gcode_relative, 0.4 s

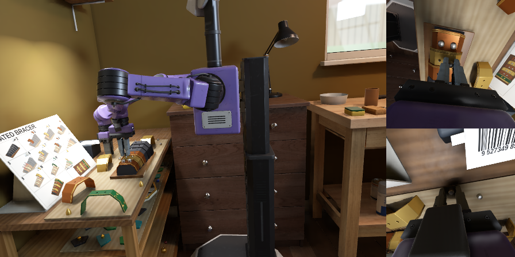R 627 -116 28, 0 0 -100, 8 -100 0, 26. L 449 90 98, 0 0 -100, 100 8 0, 13. Base. Camera -12 1118 444, 15 -96 -24, -99 -13 -8

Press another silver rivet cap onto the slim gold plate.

T1 G91 G1 X0.1 Y-0.1 Z-2.0
T2 G91 G1 X-0.2 Y-0.4 Z-9.7 A0.0 B0.0 C0.0 S2.8
